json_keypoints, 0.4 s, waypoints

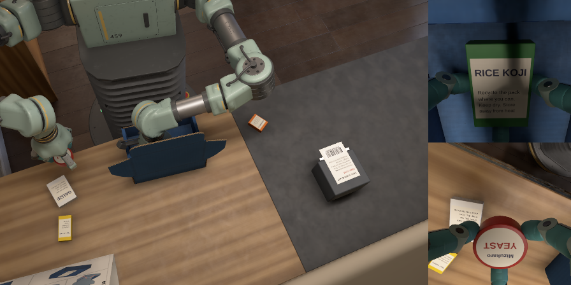R 431 -241 964, 1 0 -100, -3 100 0, 45, tips 0 -30 146, 27 16 146, -26 15 146. L 434 7 860, 0 0 -100, -86 -51 0, 57, tips 0 39 146, 33 -18 146, -29 -16 146. Base. Camera 901 -4 2024, -37 15 -92, 23 97 6
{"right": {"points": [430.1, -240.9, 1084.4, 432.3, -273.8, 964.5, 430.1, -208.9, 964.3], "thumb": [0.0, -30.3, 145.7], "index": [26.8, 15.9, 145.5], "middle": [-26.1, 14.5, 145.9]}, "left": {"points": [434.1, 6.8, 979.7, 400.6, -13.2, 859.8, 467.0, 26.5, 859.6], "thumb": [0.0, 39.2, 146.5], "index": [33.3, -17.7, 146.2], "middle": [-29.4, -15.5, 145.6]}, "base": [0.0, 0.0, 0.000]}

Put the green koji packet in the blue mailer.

{"right": {"points": [431.5, -242.0, 1085.1, 432.7, -266.9, 965.0, 431.1, -216.2, 965.2], "thumb": [0.0, -16.9, 140.7], "index": [9.4, 5.5, 137.7], "middle": [-9.6, 5.0, 139.5]}, "left": {"points": [433.9, 6.3, 979.5, 393.6, -17.9, 859.5, 474.3, 31.2, 859.6], "thumb": [0.0, 49.5, 146.6], "index": [41.6, -23.1, 146.4], "middle": [-40.3, -22.4, 145.8]}, "base": [-0.2, -0.1, 0.000]}
